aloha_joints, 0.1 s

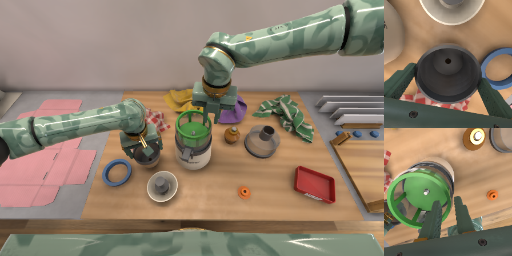R joints 106 18 -115 98 -104 80 -117, 442 -59 253, 1 0 -100, -17 -99 0, 21. L joints 61 38 -86 102 90 -96 -66, 411 170 103, 1 0 -100, -33 94 0, 99. Torso joints 415. Base. Head 0 54. Camera 115 0 662, 58 0 -81, 0 -100 0
[1.071, 0.670, -1.494, 1.777, 1.575, -1.673, -1.160, 0.90, 1.846, 0.312, -2.005, 1.707, -1.814, 1.396, -2.045, 0.19, 0.415, 0.000, 0.000, 0.000, -0.002, 0.950]

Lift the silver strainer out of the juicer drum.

[1.068, 0.670, -1.493, 1.774, 1.569, -1.668, -1.163, 0.86, 1.846, 0.312, -2.005, 1.707, -1.814, 1.396, -2.045, 0.19, 0.415, 0.000, 0.000, 0.000, -0.001, 0.950]
